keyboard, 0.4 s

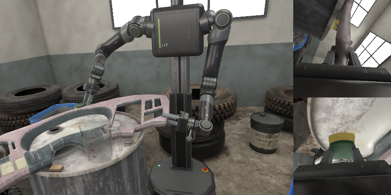R -381 371 1046, -38 86 -34, 62 -3 -79, 44. L 61 427 907, -94 -22 25, 9 -89 -45, 33. Camera 1343, -2 32 95, 100 7 0

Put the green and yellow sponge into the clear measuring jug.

R> d20 r57 s52 k8 e16 l6 x2 L> z37
